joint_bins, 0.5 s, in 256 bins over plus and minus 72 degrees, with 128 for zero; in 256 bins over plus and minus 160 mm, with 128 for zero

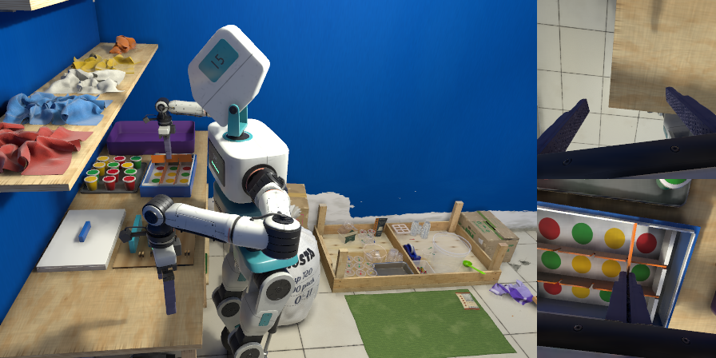R joints 100 113 -96 94 -93 96 -2, 211 -649 92, -4 2 -100, -30 -95 0, 2. L joints 130 73 -123 117 -77 90 -139, 380 350 162, 0 0 -100, 0 -100 0, 128. Torso joints 389. Base. Camera 462 1201 956, -35 -81 -47, -93 37 5

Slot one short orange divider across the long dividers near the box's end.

132 134 122 133 125 121 127 0 128 128 128 128 128 128 128 255 128 128 128 128
